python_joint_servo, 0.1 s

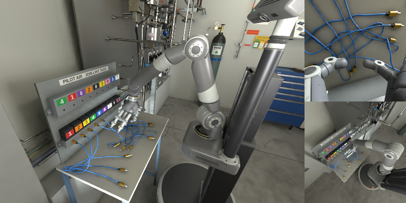R joints -30 17 -24 117 -144 -49 103, 539 115 797, 10 16 -98, 14 98 17, 37, tips 0 -31 158, 30 125 157, 0 29 160, -30 125 157. Torso joints 561. Camera 97 750 1353, 36 -82 -45, -90 -43 6
arm.servo_j([-0.530, 0.299, -0.423, 2.047, -2.517, -0.862, 1.791])
arm.gripper.move(0.037)
arm.move_thumb(0.000, -0.031, 0.158)
arm.move_index(0.030, 0.125, 0.157)
arm.move_middle(0.000, 0.029, 0.160)
arm.move_ring(-0.030, 0.125, 0.157)
torso.move(0.561)

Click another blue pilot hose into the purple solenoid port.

arm.servo_j([-0.593, 0.400, -0.457, 1.955, -2.604, -0.808, 1.899])
arm.move_thumb(0.000, -0.032, 0.159)
arm.move_index(0.030, 0.124, 0.157)
arm.move_middle(0.000, 0.030, 0.160)
arm.move_ring(-0.030, 0.124, 0.157)
